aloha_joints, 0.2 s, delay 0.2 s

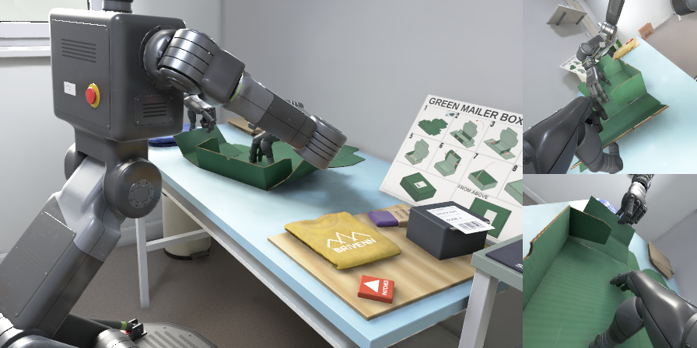R joints 57 28 -69 91 71 -55 -22, 473 -12 773, 2 2 -100, 28 96 3, 96, tips 15 -15 122, 21 105 124, 4 110 123, -13 107 122, -28 104 102. L joints 34 46 -25 87 101 -82 -71, 449 238 825, 2 -26 -97, -5 97 -26, 28, tips 16 -17 107, 16 -76 107, 6 -44 74, -10 -41 66, -21 -39 60. Torso joints 262. Base. Camera -557 -943 1253, 70 63 -34, 68 -73 4
[0.601, 0.805, -0.442, 1.527, 1.762, -1.428, -1.237, 0.29, 0.016, -0.017, 0.107, 0.016, -0.076, 0.107, 0.006, -0.044, 0.074, -0.010, -0.041, 0.066, -0.021, -0.039, 0.060, 0.989, 0.496, -1.199, 1.587, 1.232, -0.962, -0.385, 1.00, 0.015, -0.015, 0.122, 0.021, 0.105, 0.124, 0.004, 0.110, 0.123, -0.013, 0.107, 0.122, -0.028, 0.104, 0.102, 0.262, 0.000, 0.000, 0.000]

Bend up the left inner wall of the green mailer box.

[0.721, 0.760, -0.504, 1.639, 1.731, -1.415, -1.025, 0.28, 0.016, -0.018, 0.106, 0.016, -0.076, 0.108, 0.006, -0.044, 0.074, -0.010, -0.041, 0.067, -0.021, -0.039, 0.060, 0.976, 0.493, -1.217, 1.569, 1.215, -0.971, -0.370, 0.95, 0.024, -0.009, 0.124, 0.022, 0.106, 0.124, 0.004, 0.088, 0.126, -0.012, 0.107, 0.122, -0.027, 0.104, 0.102, 0.261, 0.000, 0.000, 0.000]
